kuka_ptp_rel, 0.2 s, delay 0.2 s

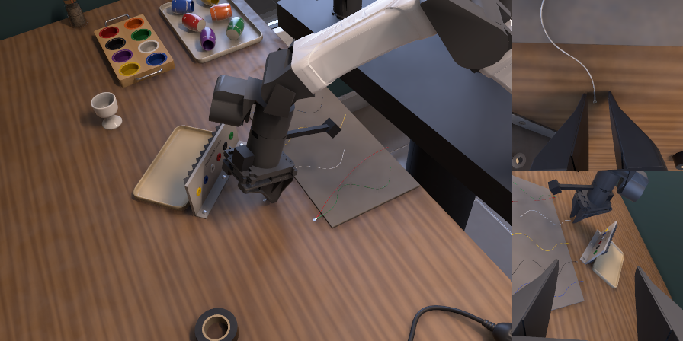R joints -56 -34 156 81 20 26, 217 -233 1013, 71 64 -31, 66 -45 60, 75. L joints 37 47 76 41 103 39, 454 14 814, 35 1 -94, -6 100 -1, 20. Camera 713 549 1547, -27 -61 -75, -86 50 -10

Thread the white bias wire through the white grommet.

L: PTP_REL {A1 2.28, A2 -0.82, A3 1.08, A4 1.73, A5 3.00, A6 8.70}
L: GRIP(17.3)
